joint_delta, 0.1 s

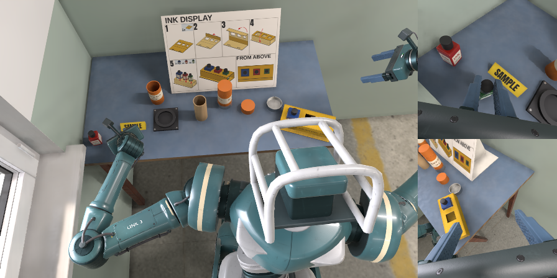R joints 77 45 -41 78 -82 93 -36, 563 -232 225, 25 62 -74, 93 -36 1, 90. L joints 87 130 -93 136 -132 60 63, 267 572 77, 49 50 -71, 71 -71 -1, 20. Torso joints 249. Base. Camera -170 132 1094, 41 11 -90, 18 -98 -4

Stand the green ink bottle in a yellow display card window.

L498501519500519506489490 B500500500
